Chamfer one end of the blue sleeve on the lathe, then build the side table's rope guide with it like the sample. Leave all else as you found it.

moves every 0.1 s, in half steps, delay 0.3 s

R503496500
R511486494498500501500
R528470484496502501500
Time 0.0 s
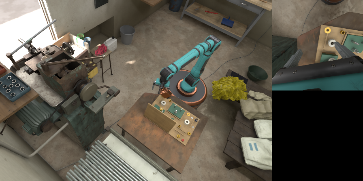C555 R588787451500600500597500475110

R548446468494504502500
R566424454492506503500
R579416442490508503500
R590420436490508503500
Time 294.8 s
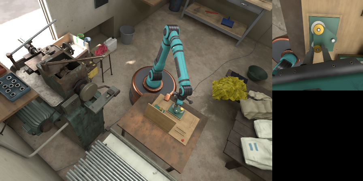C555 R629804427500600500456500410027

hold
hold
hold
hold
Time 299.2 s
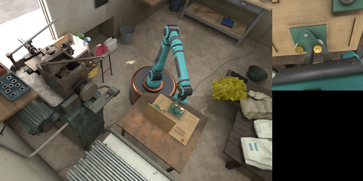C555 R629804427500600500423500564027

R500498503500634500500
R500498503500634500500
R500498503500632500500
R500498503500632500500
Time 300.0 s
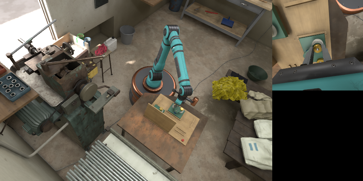C555 R629804427500600500563500577027

R500498503500634500500
R500498503500634500500
R500498503500634500500
R500498503500634500500
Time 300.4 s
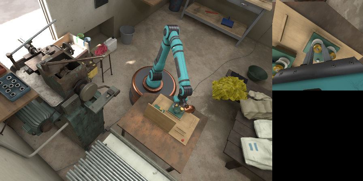C555 R629804427500600500600500505027

R500498503500632500500
R500498503500632500500
R500498503500634500500
R500498503500634500500
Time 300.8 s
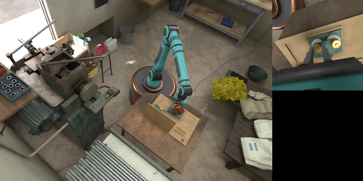C555 R629804427500600500571500429027

R500498503500634500500
R500498503500634500500
R500498503500634500500
R500498503500634500500
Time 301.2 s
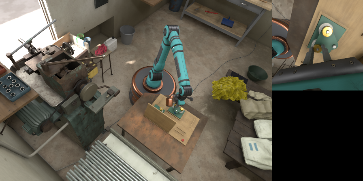C555 R629804427500600500485500401027

R500498503500626500500
R500498503500586500500
R500498503500542500500
hold
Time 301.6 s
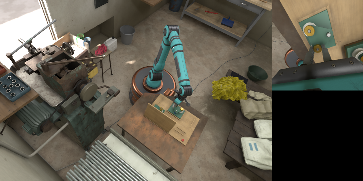C555 R629804427500600500417500444027

hold
hold
R500498503500456500510
R500498503500410500507
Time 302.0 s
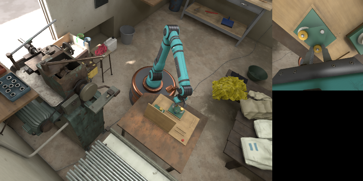C555 R629804427500600500408500460027

R501498502500378500500
R501496502500372500500
R500496503500370500500
R500496503500370500500
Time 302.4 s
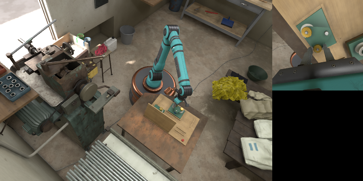C555 R629804427500600500427500432037

R498498501497370500500
R498498501497370500500
R500498503499370498500
R500496503500370500500
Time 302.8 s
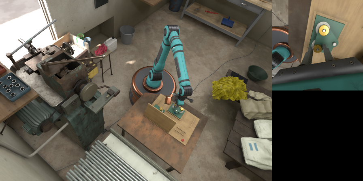C555 R629804427500600501498501400034

R500498503500370500500
R500498503499370498500
R500498503499370498500
R500496503499370498500
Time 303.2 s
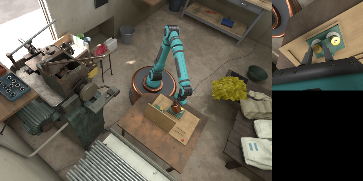C555 R629804427500600501571501430034

R500496503500370500500
R500496503500370500500
R498498501500370500500
R498498501499370498500
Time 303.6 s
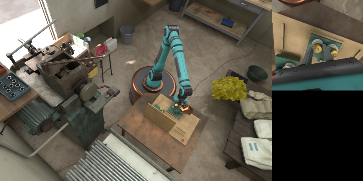C555 R629804427500600500600500504034

R500498503499368498500
R500498503500368500500
R500498503500370500500
R500498503500370500500
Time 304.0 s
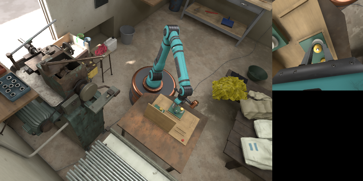C555 R629804427500600500558500581034

R500498503502370499500
R500496503501370502500
R498498501501370502500
R498498501500370500500
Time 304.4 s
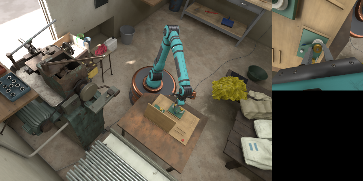C555 R629804427500600499491501600034

R500498503500370500500
R500496503500378500500
R500496503500414500500
hold
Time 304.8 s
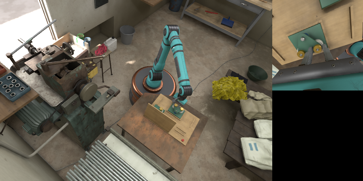C555 R628804427500600500415501553034

hold
hold
hold
R501498502498500501466
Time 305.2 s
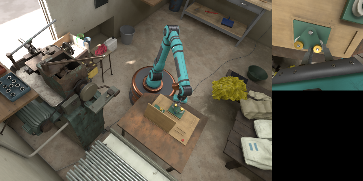C555 R628804427501600500402501518034

hold
hold
hold
hold
hold
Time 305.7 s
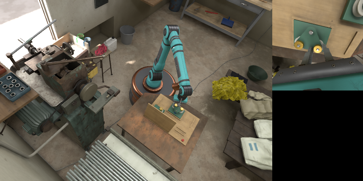C555 R629804427500600500402500518034

R500498503500508500500
R500498503500546500500
R500498503500588500500
R500498503500618500500
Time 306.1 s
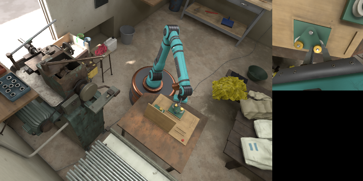C555 R629804427500600500402500518026

R500498503500628500500
R500498503500630500500
R500498503499630498500
R500498503499630498500
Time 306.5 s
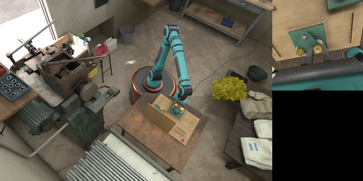C555 R629804427499600500425500566026

R500498503499630498500
R500498503499630498500
R500498503499630498500
R500498503500630500500
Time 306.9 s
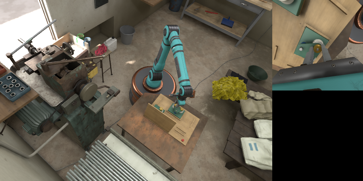C555 R629804427499600500496500600026

R500498503500630500500
R500498503500632500500
R500498503498632501500
R500498503498630501500
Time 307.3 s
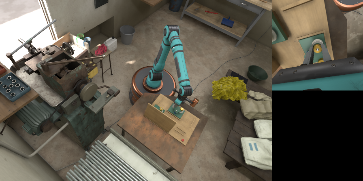C555 R629804427500600501570500572026

R500498503498630501500
R500498503500630500500
R500498503500630500500
R500498503500630500500
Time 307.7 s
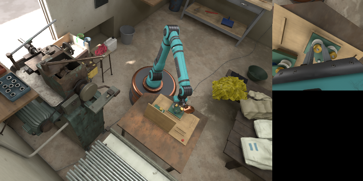C555 R629804427500600500600500498026

R498498501500630500500
R498498501501632502500
R500498503501632502500
R500496503501632502500
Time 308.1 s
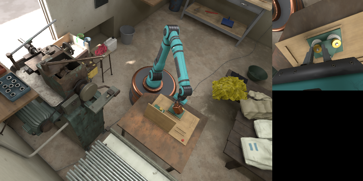C555 R629805427501600500560499420026

R500496503500632500500
R500498503500634500500
R500498503500632500500
R500498503501632502500
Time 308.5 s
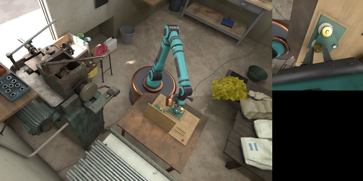C555 R629805427500600500494500400028

R500498503502624499500
R500498503502586499500
R500498503500546500500
hold
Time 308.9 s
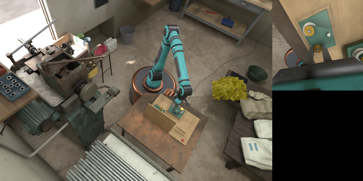C555 R629805427500600500418500443028

R500498500500504500500
hold
R498498501500500500510
R498498501499500498508
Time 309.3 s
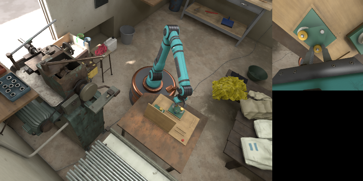C555 R629805427500600500408500461027

hold
R500496503
R501492504
R500472503500496500500
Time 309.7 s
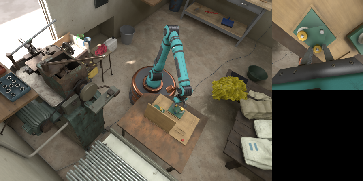C555 R628805427500600500408500461035

R501444502500494500500
R500408500500490500500
R501386494500488500500
R503388468500480500500
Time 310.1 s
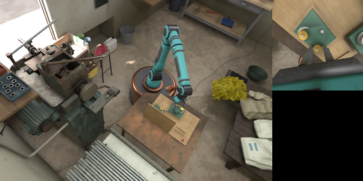C555 R628802427500600500408500460035

R507406434500472500500
R510442399500464500500
R513472379500462500500
R514492368500460500500
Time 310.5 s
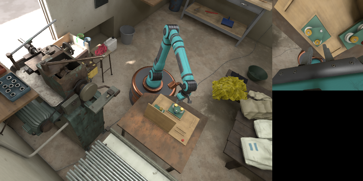C555 R629782422500600500414500449035

R515498365498460501500
R515500365497462500500
R513498366497462500500
R513498366499462498500
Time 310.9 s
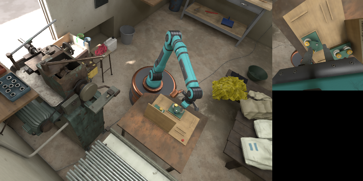C555 R631778402500600501427501432035

R515500365499460498500
R516504367499460498500
R515514372497462500500
R510546399498470501500
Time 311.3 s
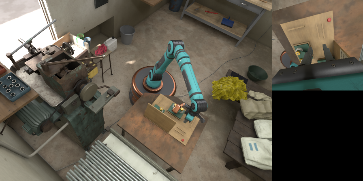C555 R633779377500600501445501417035

R507584431498476501500
R503614465497484500500
R501622489499490498500
R500608500
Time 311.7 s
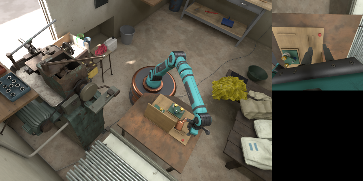C555 R636786354500600501466501406035

R500584503500498500500
R500550503498498501500
hold
hold
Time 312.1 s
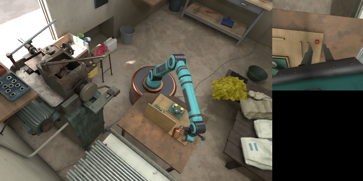C555 R636805352501600501470501404035

hold
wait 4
R502510503500500500495
R504524505
R504534505
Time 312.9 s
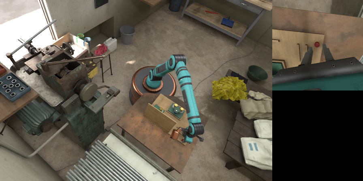C555 R636809353500600500471500404035

R502532503
R500520503
hold
R500498503
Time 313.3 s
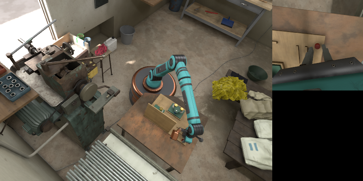C555 R637814353500600500471500404030

hold
hold
hold
hold
R500496503499500498470
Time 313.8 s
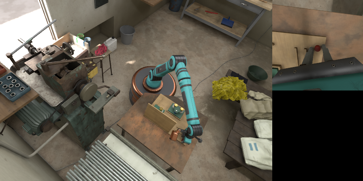C555 R637816353500600500471500404030

hold
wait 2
R500486503
R500464503
R500432503
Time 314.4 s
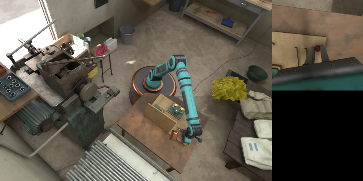C555 R637816353501600500471500404019

R498402501
R500380503
R499372506
R496382528
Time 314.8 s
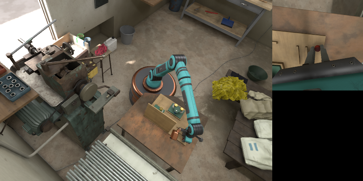C555 R637809353501600500471500404019

R489406561
R483436596
R479466617
R478486626
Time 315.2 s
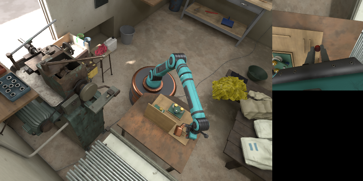C555 R637790354501600500471500404019

R478496628501500502500
R478498628
R478498628
R478498628
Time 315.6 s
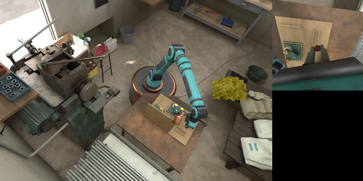C555 R634782372501600499471500404019

R478500628
R481518616
R485550595
R490572563
